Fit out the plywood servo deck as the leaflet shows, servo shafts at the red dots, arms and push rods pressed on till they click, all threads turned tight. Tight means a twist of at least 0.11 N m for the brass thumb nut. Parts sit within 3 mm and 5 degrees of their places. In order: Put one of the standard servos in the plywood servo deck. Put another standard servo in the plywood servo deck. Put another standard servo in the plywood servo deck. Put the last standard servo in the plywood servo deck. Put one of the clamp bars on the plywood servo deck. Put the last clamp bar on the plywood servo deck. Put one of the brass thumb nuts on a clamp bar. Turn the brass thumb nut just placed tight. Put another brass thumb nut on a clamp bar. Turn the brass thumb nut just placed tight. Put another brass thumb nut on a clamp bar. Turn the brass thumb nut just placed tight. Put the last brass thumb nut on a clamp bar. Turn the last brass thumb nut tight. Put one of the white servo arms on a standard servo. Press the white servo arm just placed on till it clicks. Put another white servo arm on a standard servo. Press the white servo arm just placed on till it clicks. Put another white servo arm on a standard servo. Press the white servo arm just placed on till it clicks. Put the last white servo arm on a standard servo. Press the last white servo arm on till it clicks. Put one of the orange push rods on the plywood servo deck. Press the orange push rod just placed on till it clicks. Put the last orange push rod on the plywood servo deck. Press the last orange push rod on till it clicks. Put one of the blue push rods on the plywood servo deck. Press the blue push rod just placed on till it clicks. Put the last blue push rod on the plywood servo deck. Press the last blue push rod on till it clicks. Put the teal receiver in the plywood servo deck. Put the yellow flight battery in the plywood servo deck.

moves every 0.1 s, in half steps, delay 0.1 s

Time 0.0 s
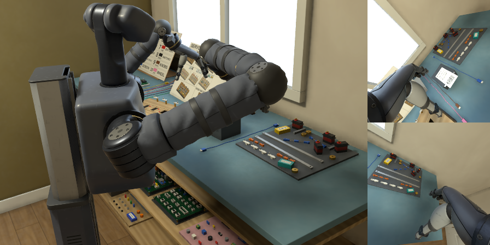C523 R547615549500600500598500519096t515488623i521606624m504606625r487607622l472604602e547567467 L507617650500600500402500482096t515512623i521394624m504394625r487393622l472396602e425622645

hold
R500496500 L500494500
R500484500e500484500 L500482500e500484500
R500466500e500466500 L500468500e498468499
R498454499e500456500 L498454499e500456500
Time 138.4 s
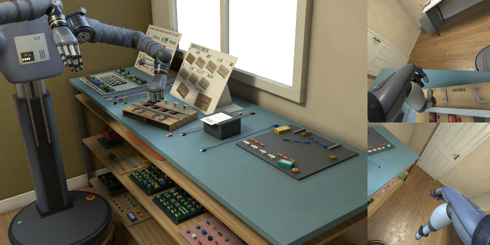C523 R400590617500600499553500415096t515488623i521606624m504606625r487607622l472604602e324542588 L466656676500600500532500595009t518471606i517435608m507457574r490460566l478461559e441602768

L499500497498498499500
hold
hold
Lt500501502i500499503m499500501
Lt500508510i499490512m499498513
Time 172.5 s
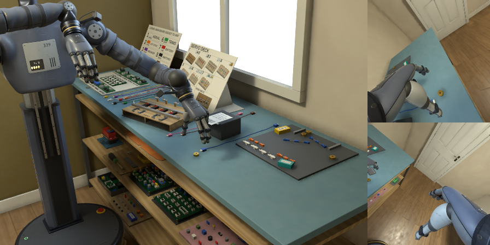C523 R421590583499600500553500415096t515488623i521606624m504606625r487607622l472604602e344542555 L508659600499600501434499575096t515512623i524394624m506394625r490460566l479461560e470624695

hold
hold
L503508499t500495501i500510501m500506500
L505512503t500489501i500516501m500512500
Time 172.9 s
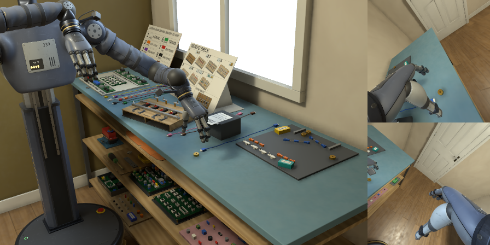C523 R421590584500600499553500415096t515488623i521606624m504606625r487607622l472604602e344542555 L507658600499600500434499575096t515512623i524394624m506394625r490460566l479461560e470624695

L505524503t500488501i500515501m500512500
L506536501t500487500i500512500m500512500
L504544500t500488500i500512500m500512500
L502544501t500487500i500512500m500512500
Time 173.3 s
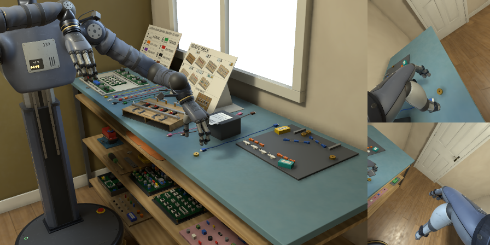C523 R420590584500600499553500415096t515488623i521606624m504606625r487607622l472604602e344542555 L508663601499600500434499576075t515499624i524412625m506407625r490460566l479461560e469626695

L499534502t500487500i500512500m500512500
L500520500t500489500i500511500m500512500
L500510500t500490500i500505500m500512500
Lt500499500i500501500m500501500
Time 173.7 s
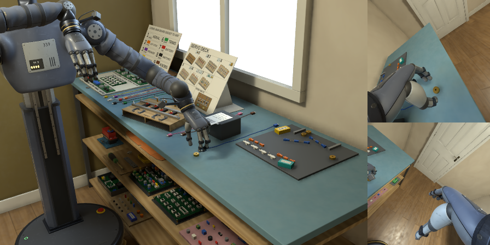C523 R420590584500600499553500415096t515488623i521606624m504606625r487607622l472604602e344542555 L509670601499600500434499576044t515484624i524427625m506422625r490460566l479461560e467628695

Lt500497499i500504499m500501499r500500499l500500499
Lt500499500i500502500m500503500r500499500l501500500
Lt500496500
Lt500496500r500500501
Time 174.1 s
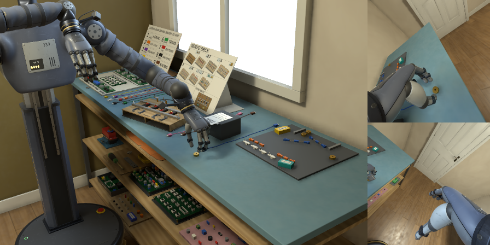C523 R420590584500600499553500415096t515488623i521606624m504606625r487607622l472604602e344542555 L509671601499600500434499575035t515479624i524431625m506427625r490460565l479461559e467628695

Lt500495500i500502500m500501500r499500500
Lt500498500i500501500
Lt500497500i500502500m500502500l500500499
L499506502t500501500i500499500m500501500l499500500
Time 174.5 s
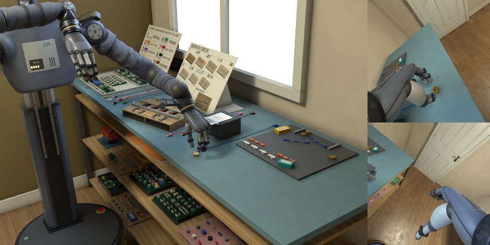C523 R420590584500600499553500415096t515488623i521606624m504606625r487607622l472604602e344542555 L509671601499600500434499575028t515475624i524432625m506430625r490460566l479461560e467628695

L499512502
L497520501498500499500m500499500
L497524501r501500500l501500500
L497524501
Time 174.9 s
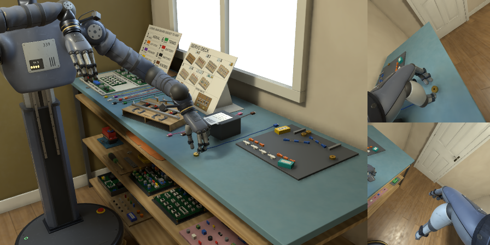C523 R420590584500600499553500415096t515488623i521606624m504606625r487607622l472604602e344542555 L509673601500600500434500575029t515476624i524431625m506431625r489460566l478461560e466629695

L500518500501500498500
L500512500
L500506500
hold
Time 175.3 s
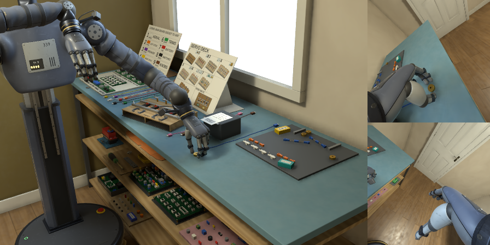C523 R420590584500600499553500415096t515488623i521606624m504606625r487607622l472604602e344542555 L508678601500600500434500575030t515476624i524431625m506431625r491460566l479461560e465630695

hold
hold
Lt500496500i500505500m500505500
L500500500
Lt500496500i500505500m500505500
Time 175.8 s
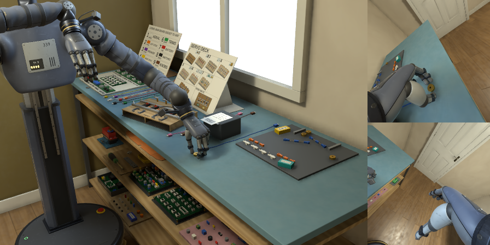C523 R420590584500600499553500415096t515488623i521606624m504606625r487607622l472604602e344542555 L508678601500600500434500575026t515474624i524433625m506433625r491460566l479461560e465630695

Lt500496500i500505500m500505500
Li500505500m500505500
Lt500496500i500505500m500505500
Lt500501500i500501500m500505500
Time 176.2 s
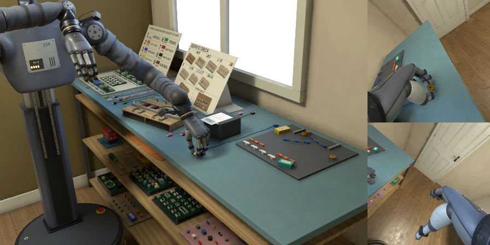C523 R420590584500600499553500415096t515488623i521606624m504606625r487607622l472604602e344542555 L509678601500600500434500575017t515471624i524438626m506439625r491460566l479461560e465630695

Lt500499500i500502500m500501500
Lt500493498i499504498m500502498r500500499l500500499
Lt501488497i499506498m500503498r500500497l500500497
Lt501490497i499504498l501500497
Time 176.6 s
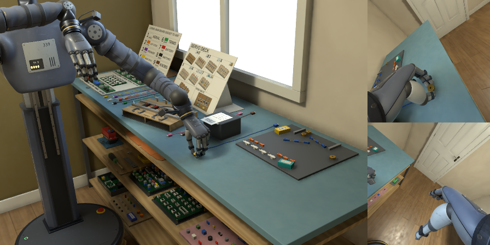C523 R420590584500600499553500415096t515488623i521606624m504606625r487607622l472604602e344542555 L509678601500600500434500575015t515471624i524440625m506440625r491460565l479461559e465630695

Lt501490498i499505499r500500497
Lr499500497l501499497
Lm499504498
Lt501490497i499506498r500500497
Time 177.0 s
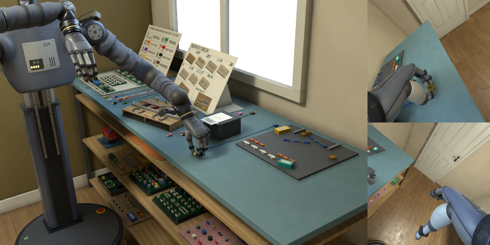C523 R420590584500600499553500415096t515488623i521606624m504606625r487607622l472604602e344542555 L508678601500600500434500575014t515469624i524440626m507440625r490460561l479461555e465630695

L500498500m500505498r500499497l500500498
L500496500l500500498
L500490500t501489497r500499497l500500498
L500480500l500499498
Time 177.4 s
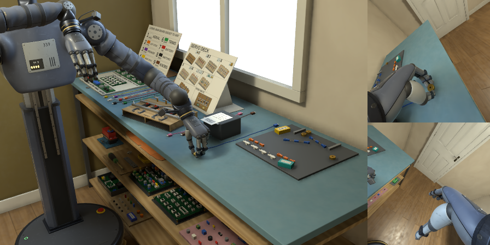C523 R421590584500600499553500415096t515488623i521606624m504606625r487607622l472604602e344542555 L508678601500600500434500575014t515469624i524440626m506441625r490459558l479460553e465630695

L500464500i498506498r500499498
L500450500
L498438503t501489497i498507498r499499499l500499499
L498430511500502500500r499498499
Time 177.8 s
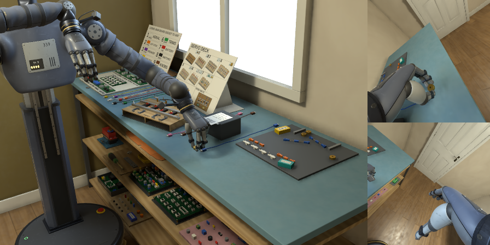C523 R420590584500600499553500415096t515488623i521606624m504606625r487607622l472604602e344542555 L509669601501600500434500575013t515469624i524440625m507441625r490458556l478459551e466628696

L498428527500506500500t501488497
L495434546500512500500m499505498r500499500
L492444570502518501500t501487496
L491452588502522501500i499508497
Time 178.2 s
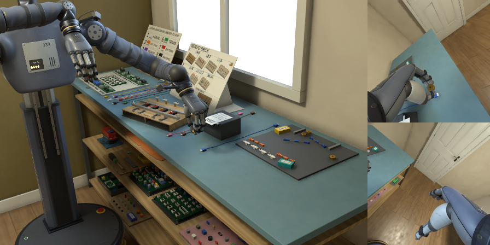C523 R420590584500600500553500415096t515488623i521606624m504606625r487607622l472604602e344542555 L508655609501600500439501579013t515468624i524440626m506441625r490457556l478458551e470621702

L488458593499522502500e492432598
L487464590499524502500e470470585
L489468592502524501500e455500571
L488478600502526501500e440518564
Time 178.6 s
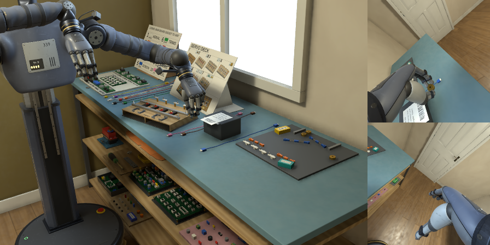C523 R420590584500600500553500415096t515488623i521606624m504606625r487607622l472604602e344542555 L505646628501600499454501589012t515468624i524440625m506441625r490457556l478458551e468610722

L488488612502528501500
L488506619502528501500
L487520621502528501500
L487534621502528501500
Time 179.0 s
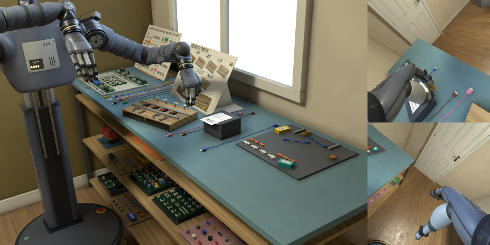C523 R420590584500600500553500415096t515488623i521606624m504606625r487607622l472604602e344542555 L503644651501600499472501596012t515468624i524440625m506441625r490457556l478458551e454615735

L488542619502528501500
L490546606501526503500
L492546591501522503500
L493544569502516501500
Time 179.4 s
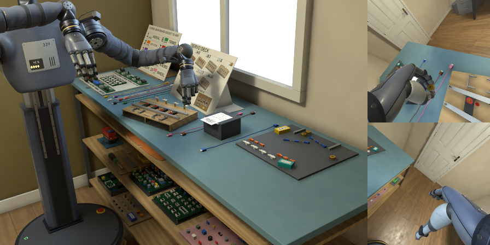C523 R420590584500600500553500415096t515488623i521606624m504606625r487607622l472604602e344542555 L500653675500600499492501600012t515468624i524440625m506441625r490457556l478458551e439620742

L495538544502510501500
L498528520
L499520506
L499512502
